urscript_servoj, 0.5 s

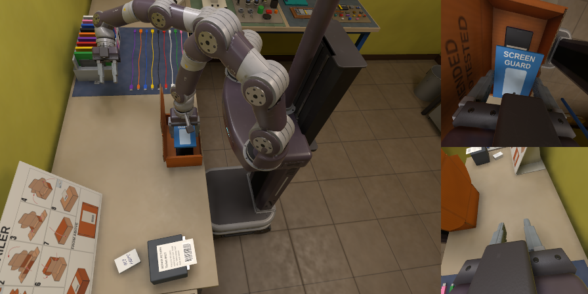R joints 24 70 8 40 -134 -89 54, 582 -245 943, 1 79 -62, 100 0 1, 40. L joints -41 22 28 114 -2 17 -48, 299 -15 871, 0 2 -100, -100 2 1, 84. Torso joints 699. Base. Camera 327 606 1709, -16 -54 -83, -99 14 10
servoj([0.4166, 1.2132, 0.1399, 0.7003, -2.3374, -1.5586, 0.9398]) # right
rq_move(147) # right
servoj([-0.7130, 0.3898, 0.4836, 1.9815, -0.0294, 0.2983, -0.8456]) # left
rq_move(28) # left
set_torso([0.699])
set_base([0.000, 0.000, 0.0000])

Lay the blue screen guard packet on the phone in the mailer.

servoj([0.4166, 1.2151, 0.1386, 0.6985, -2.3373, -1.5602, 0.9409]) # right
servoj([-0.7508, 0.4403, 0.4756, 1.9222, 0.0049, 0.3084, -0.8379]) # left
rq_move(33) # left
set_base([0.000, 0.000, -0.0001])
